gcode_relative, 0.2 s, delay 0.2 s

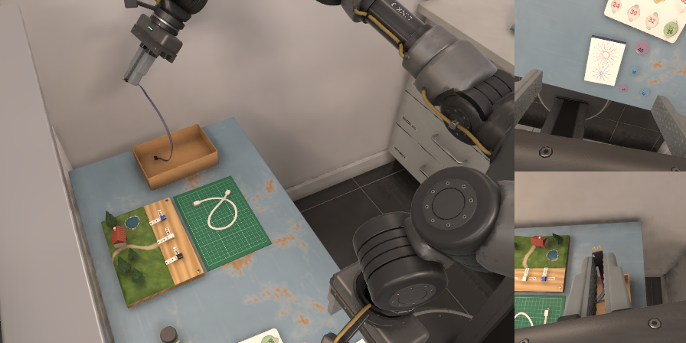R 529 -747 257, 72 10 -68, 13 -99 0, 9. L 452 -72 222, 0 0 -100, 0 -100 0, 110. Camera 677 57 807, -32 -59 -74, -87 50 -1

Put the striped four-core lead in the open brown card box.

T1 G91 G1 X-1.6 Y1.3 Z-39.1 A-0.4 B2.8 C-0.4 S0.4
T2 G91 G1 X0.0 Y0.1 Z0.0
